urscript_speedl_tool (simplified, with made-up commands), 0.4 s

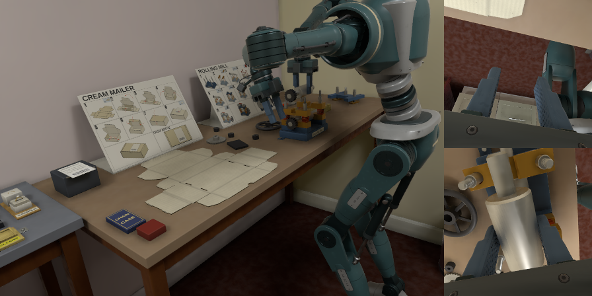R 295 291 1380, -1 100 0, 73 1 -69, 44. L 147 307 1083, 27 93 -24, 68 -1 73, 42. Base. Camera 471, -4 34 94, 99 10 0

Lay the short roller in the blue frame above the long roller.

right: speedl(in_tool([0.004, 0.003, 0.106, 0.00, 0.00, 0.00]), a=5)
right: rq_move(176)
left: speedl(in_tool([0.000, 0.000, 0.000, 0.00, 0.00, 0.00]), a=5)
left: rq_move(159)
set_base([0.000, 0.000, 0.000])
